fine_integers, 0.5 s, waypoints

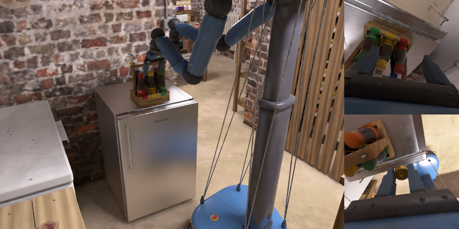R 608 11 1107, 0 1 -100, -35 -94 -1, 29. L 560 216 1094, 28 0 -96, 0 100 0, 94. Base. Camera -798 1180 1626, 70 -57 -44, -64 -77 -1
60780,1144,110664,-30834,5606,-6,2895,55955,21585,109371,50,28616,15,9400,0,0,0

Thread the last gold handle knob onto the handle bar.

67166,5134,113736,-31383,-496,-17,0,55916,21570,109393,51,28618,7,9400,1,-2,0
